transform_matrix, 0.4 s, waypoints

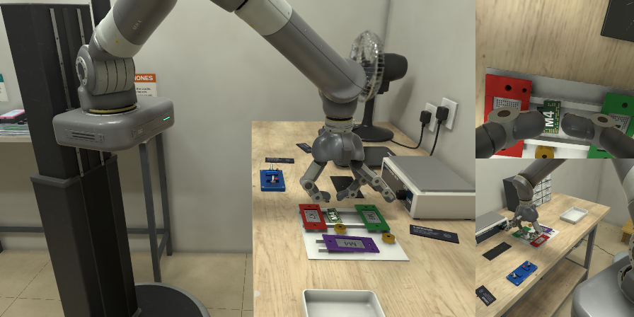R 648 36 43, 4 2 -100, 90 44 4, 14, tips 0 -21 157, 30 121 160, 0 16 158, -30 122 159. Camera 705 -758 459, -33 87 -38, 94 35 -1
matrix: -0.439 0.898 0.035 0.648 0.899 0.438 0.018 0.036 0.001 0.040 -0.999 0.043; gripper: 0.014; thumb: 0.000 -0.021 0.157; index: 0.030 0.121 0.160; middle: 0.000 0.016 0.158; ring: -0.030 0.122 0.159

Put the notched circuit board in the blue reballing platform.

matrix: -0.442 0.896 0.036 0.647 0.897 0.441 0.020 0.037 0.002 0.041 -0.999 0.042; gripper: 0.017; thumb: 0.000 -0.021 0.158; index: 0.030 0.125 0.157; middle: 0.000 0.019 0.160; ring: -0.030 0.125 0.156
